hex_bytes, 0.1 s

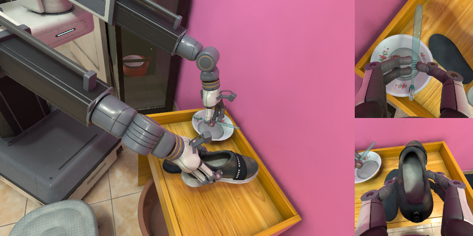R 157 482 319, 75 64 19, 24 0 -97, 50, tips 0 -35 145, 12 31 146, -12 33 146. L 216 542 541, 32 92 -22, -56 -1 -83, 5, tips 0 12 129, 12 -10 130, -12 -10 130. Camera 1137, 9 70 71, 99 -13 0

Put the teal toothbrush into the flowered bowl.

800800800800800800B8880080080080080080080080080086C79E82F7FB84B80FFFF800800800800800800800800800
